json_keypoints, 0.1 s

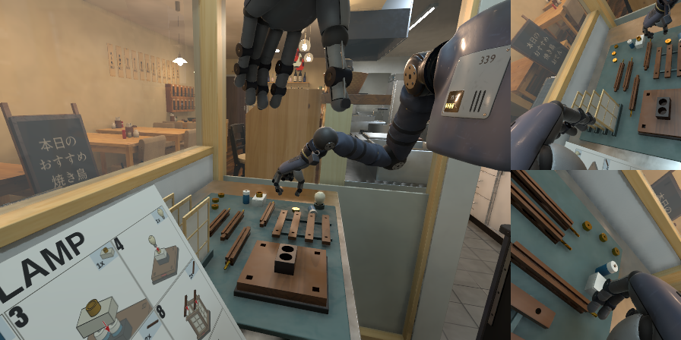R 406 -348 89, -5 -23 -97, 96 -27 2, 42, tips 15 18 124, 24 75 125, 6 75 125, -10 41 66, -22 40 59. L 451 230 386, 0 0 -100, -50 87 0, 96, tips 15 12 123, 21 -106 124, 4 -106 125, -13 -107 122, -28 -104 102. Base. Camera 482 520 380, 4 -97 -24, -100 -5 2
{"right": {"points": [411.3, -321.1, 205.9, 376.0, -339.9, 88.7, 435.2, -356.8, 89.7], "thumb": [15.0, 18.4, 124.0], "index": [23.8, 74.9, 125.2], "middle": [6.0, 75.1, 124.9], "ring": [-9.7, 40.6, 65.7], "little": [-21.7, 39.5, 59.4]}, "left": {"points": [451.0, 229.9, 506.5, 422.1, 280.3, 386.5, 480.1, 179.9, 386.4], "thumb": [15.1, 12.0, 123.1], "index": [21.1, -105.7, 124.2], "middle": [4.0, -106.2, 125.3], "ring": [-12.5, -106.9, 121.5], "little": [-28.1, -104.4, 102.2]}, "base": [0.0, 0.0, 0.000]}

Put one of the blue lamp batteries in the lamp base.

{"right": {"points": [458.4, -354.1, 215.6, 426.1, -360.3, 96.2, 482.1, -384.7, 98.0], "thumb": [15.2, 18.4, 124.0], "index": [23.8, 75.1, 125.0], "middle": [6.0, 74.5, 124.9], "ring": [-9.8, 40.2, 65.7], "little": [-20.7, 38.9, 59.2]}, "left": {"points": [451.0, 230.1, 506.6, 422.0, 280.4, 386.6, 480.0, 180.0, 386.5]}, "base": [-0.1, 0.0, 0.000]}
